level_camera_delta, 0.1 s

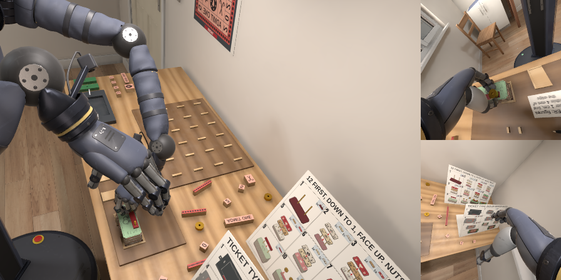R -94 417 362, 0 100 0, 98 0 -18, 96, tips 15 -12 123, 21 106 124, 4 106 125, -13 107 122, -28 104 102. L -163 806 637, 0 100 0, 75 0 66, 21, tips 14 -29 124, 24 -64 125, 6 -65 125, -10 -42 59, -22 -40 54. Base. Camera 882, 6 64 77, 100 -10 0

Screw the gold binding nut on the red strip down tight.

R500499501500500500500t500500500 L500500501500459500508t500504500i500496500m501495500r500500500l500500500 B500500500
